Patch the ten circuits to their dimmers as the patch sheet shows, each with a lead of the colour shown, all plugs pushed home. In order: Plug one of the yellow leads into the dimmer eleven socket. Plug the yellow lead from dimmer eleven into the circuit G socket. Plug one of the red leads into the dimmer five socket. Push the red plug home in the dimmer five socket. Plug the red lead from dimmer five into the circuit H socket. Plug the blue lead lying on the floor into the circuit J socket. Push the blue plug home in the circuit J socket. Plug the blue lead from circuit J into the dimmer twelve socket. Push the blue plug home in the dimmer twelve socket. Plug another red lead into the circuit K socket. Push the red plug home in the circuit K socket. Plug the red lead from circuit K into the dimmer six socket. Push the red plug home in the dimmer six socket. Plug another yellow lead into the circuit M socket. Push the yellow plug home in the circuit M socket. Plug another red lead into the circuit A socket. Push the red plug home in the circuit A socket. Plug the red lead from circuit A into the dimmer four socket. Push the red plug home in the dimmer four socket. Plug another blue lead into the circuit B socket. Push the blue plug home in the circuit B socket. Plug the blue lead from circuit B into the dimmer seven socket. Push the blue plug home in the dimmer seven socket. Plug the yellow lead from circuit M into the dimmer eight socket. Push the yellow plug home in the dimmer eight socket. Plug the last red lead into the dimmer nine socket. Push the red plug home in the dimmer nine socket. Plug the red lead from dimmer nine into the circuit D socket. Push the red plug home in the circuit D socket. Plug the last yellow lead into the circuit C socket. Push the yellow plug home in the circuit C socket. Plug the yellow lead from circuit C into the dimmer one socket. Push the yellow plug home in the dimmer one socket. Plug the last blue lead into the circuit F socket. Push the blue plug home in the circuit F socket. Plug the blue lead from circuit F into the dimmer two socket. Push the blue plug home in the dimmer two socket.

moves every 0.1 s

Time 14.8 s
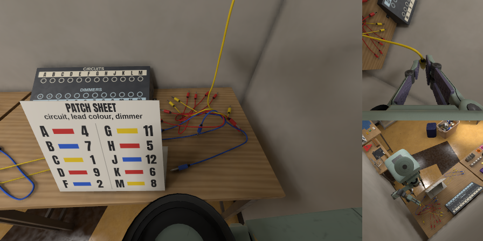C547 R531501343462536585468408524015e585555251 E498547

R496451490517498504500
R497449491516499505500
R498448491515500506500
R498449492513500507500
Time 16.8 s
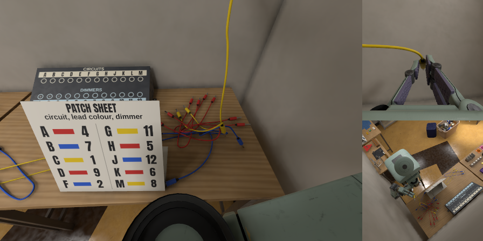C547 R528441335456485588496402481015e577536261 E498547

hold
hold
hold
hold
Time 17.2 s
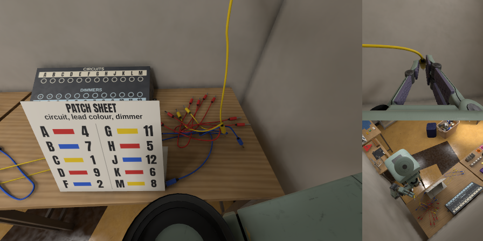C547 R528441335456485588496402481015e577536261 E498547

hold
R497500501500499500500
R493500503
R486501506500497501500
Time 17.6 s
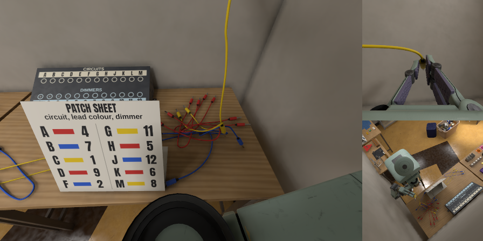C547 R527441336455485588496402481015e577536262 E498547

R480502509500496501500
R473503513499495502500
R467503514497493504500
R464503515495492506500
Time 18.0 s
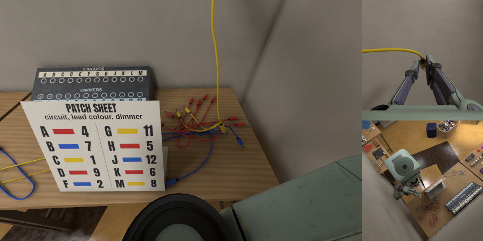C547 R514443342447485584503401484015e575535268 E498547

R464504514494492507500
R464505513494492508500
R464504512494491509500
R464504513494490509500
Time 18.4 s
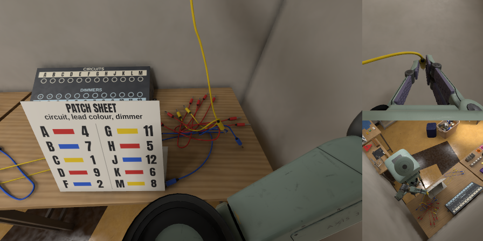C547 R499444347440486578515401494015e572532275 E498547

R465504512495490510500
R465504511496490510500
R465505510496490510500
R466505510495490510500
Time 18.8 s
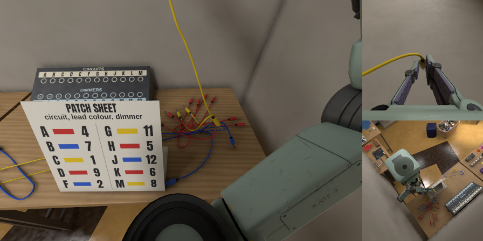C547 R482446353430481568531405505015e569533284 E498547

R469504509495492508500
R474504506496494506500
R479503504496496504500
R486502503497498502500
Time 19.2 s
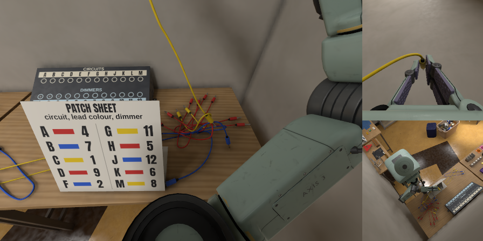C547 R471448356426479564538409514015e565532289 E498547

R492501503498499501500
R496501501499499500500
R498500500
hold
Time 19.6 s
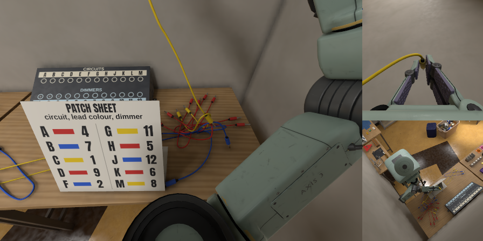C547 R470448357425480563538409516015e564532290 E498547

hold
hold
hold
hold
R496501501
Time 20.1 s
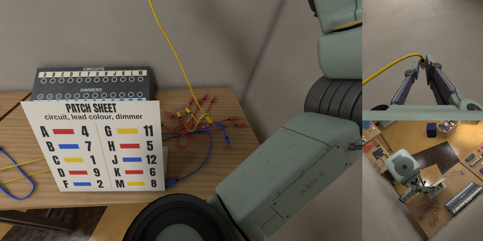C547 R470448357425480563538409516015e564532290 E498547

R491501501
R483502501
R476504502e491495507
R467506503e486497517
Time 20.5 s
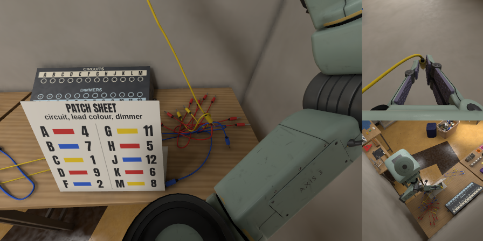C547 R463449357425480563538409516015e562529291 E498547

R461507503e481498523
R458508501e477501528
R458509500e473505533
R458509499e468508537
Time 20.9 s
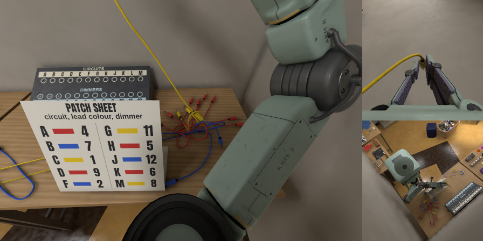C547 R447452358425480563538409516015e552530304 E498547

R458510498e464511538
R461510498500500501500e464513534
R464509497501499501500e470509524
R471508496503497501500e481507515
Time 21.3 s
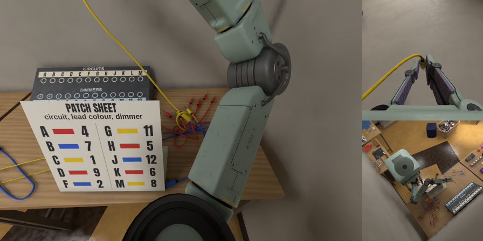C547 R427457358425479562539409516015e537534318 E498547

R478506497505496501500
R485504498504496501500
R489503499503497501500
R495501499502498501500
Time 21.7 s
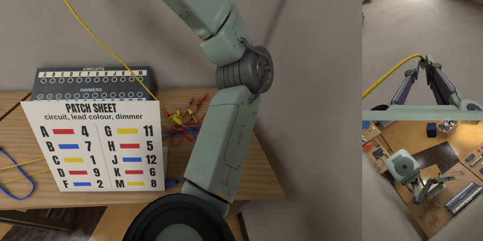C547 R420460357422474557539409512015e533537322 E498547

R498500499
hold
hold
hold
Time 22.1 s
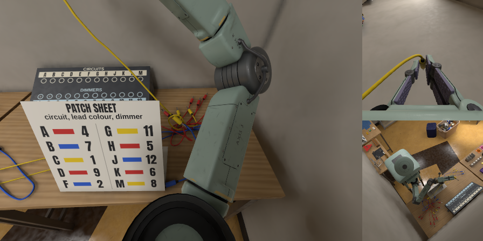C547 R419460357422473556539409512015e533538322 E498547

hold
R504498500
R510496499501501501500
R520494498501502502500
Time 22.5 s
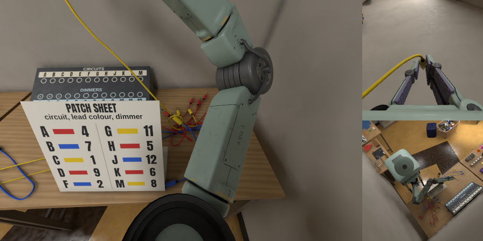C547 R420459357422473556540409512015e534538322 E498547

R528491497501502503500
R537488496502503504500
R546486494503504504500
R550486493503505503500
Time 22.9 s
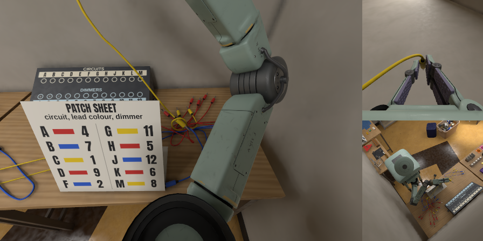C547 R434455355426468559544411507015e543541318 E498547

R550487492504506502500
R551487492506507501500
R550488491507508500500
R550489490507509498500
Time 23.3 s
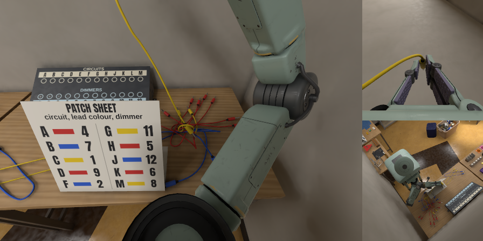C547 R459449350433461563546412494015e555544310 E498547

R551490489507510497500
R550491489507510496500
R549492489507511495500e521507478
R550493489507513495500
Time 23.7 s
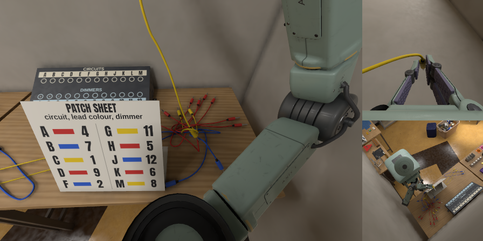C547 R482445345441458569538410478015e566547299 E498547

R549494488507513495500
R549495487506514494500
R549496487505515495500
R549497486504515496500
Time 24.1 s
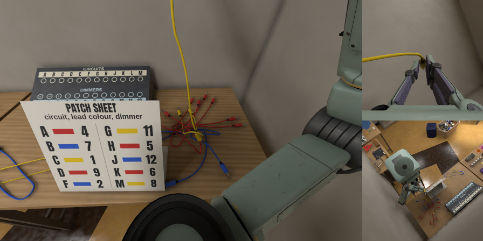C547 R503443339453455576524411462015e575550287 E498547

R550499486502516496500
R550501485501517496500e513504470
R548502485499518497500
R547504485497518499500
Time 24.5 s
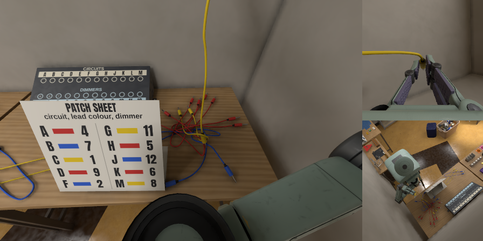C547 R523443333468456584510410457015e581552273 E498547

R547506484496518499500
R547509484494518500500
R545511484492517501500
R544514483491517501500e503497467
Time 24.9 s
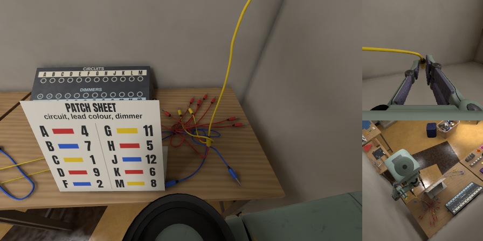C547 R546447324495464593497407464015e584551257 E498547

R543517482490516501500
R543522483489515502500
R540526482488514503500
R537531483488511503500
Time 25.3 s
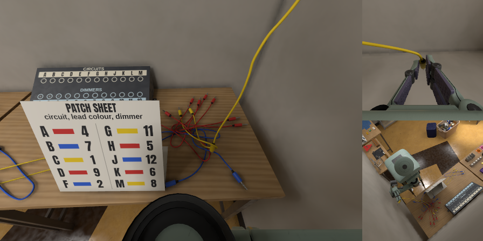C547 R564456316517479596494402480015e584553243 E498547

R533535483488509502500
R529540484488507502500e502519480
R522544486489505503500
R516547488489503503500
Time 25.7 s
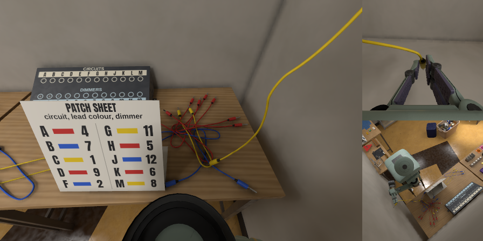C547 R576471310527494596495400495015e585561233 E498547

R513549490488502504500
R509548492488500506500
R505543494488500507500
R502535496490501505500
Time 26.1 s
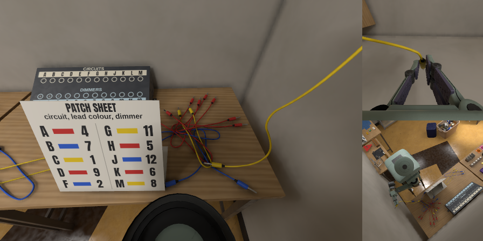C547 R580492305529512595503401512015e585571227 E498547

R501527497492502503500
R500519498494501502500e500505499
R500513499495501501500
R500507500
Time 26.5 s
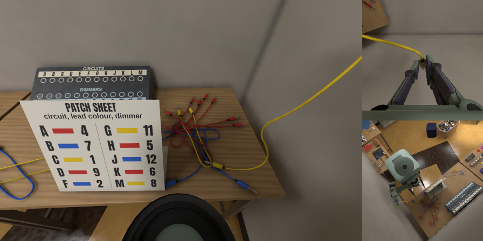C547 R581503304530524592508403523015e584573225 E498547

R500502500499501500500
hold
hold
R500500500
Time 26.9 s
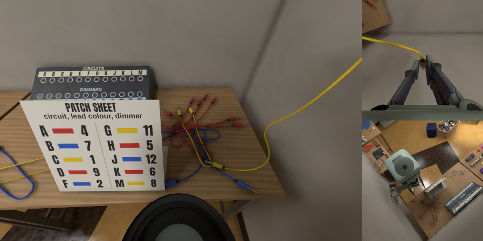C547 R581504304531526592508403524015e584573225 E498547

hold
hold
hold
hold
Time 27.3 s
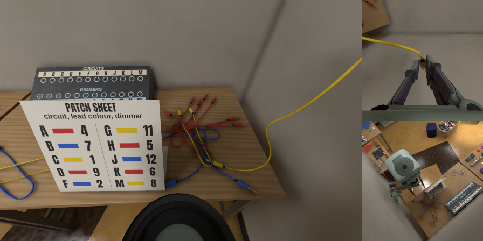C547 R581504304531526592508403524015e584573225 E498547

hold
hold
hold
hold
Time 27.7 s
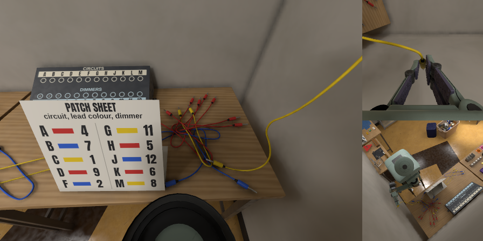C547 R581504304531526592508403524015e584573225 E498547

hold
hold
hold
hold
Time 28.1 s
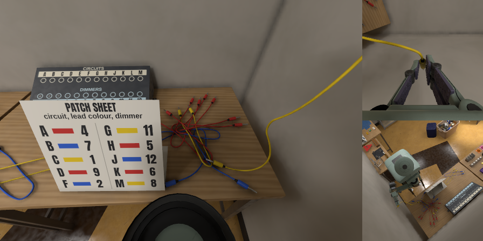C547 R581504304531526592508403524015e584573225 E498547

hold
hold
hold
hold
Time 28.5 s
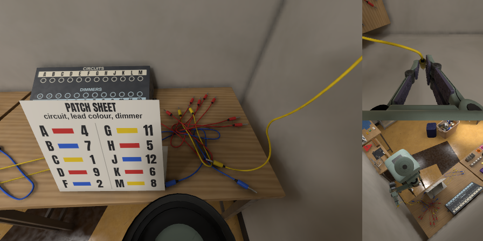C547 R581504304531526592508403524015e584573225 E498547

hold
R500495500
R499489501
R498478502
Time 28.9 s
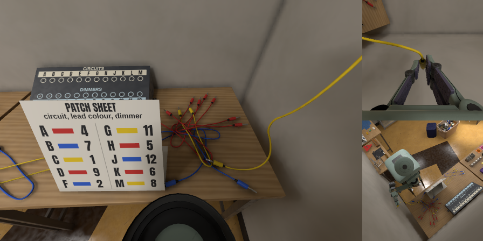C547 R581502304531526592508403524015e584570225 E498547

R496468503
R494457505501499500500
R492450507502499500500
R490445511504498500500
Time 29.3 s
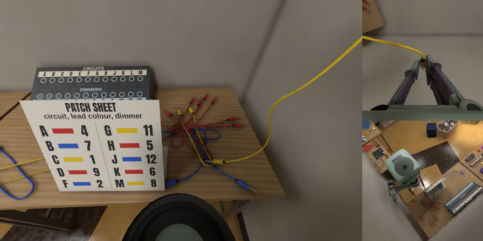C547 R578484307529526592508403524015e582553228 E498547

R487446513507496500500
R484447517510493501500e494471524
R481449520512491501500e496478528
R478454523515489501500
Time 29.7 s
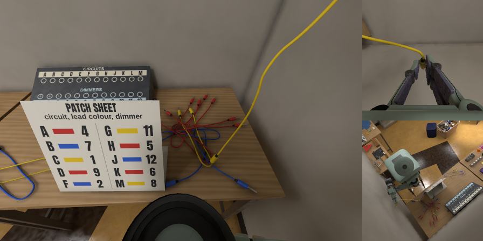C547 R573464313522516596508401515015e579539238 E498547

R476460523517487502500
R474466525517485503500
R472471526517483503500
R468476528516482503500
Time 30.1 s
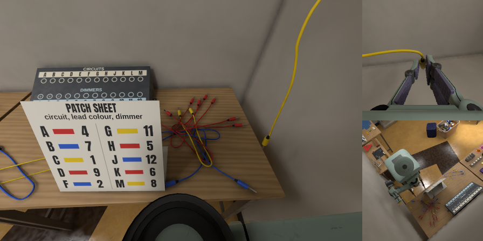C547 R560445325498491600511401491015e579539251 E498547

R465479529514482503500
R461483531511481504500
R459488531508481505500e492507547
R456492532505482506500
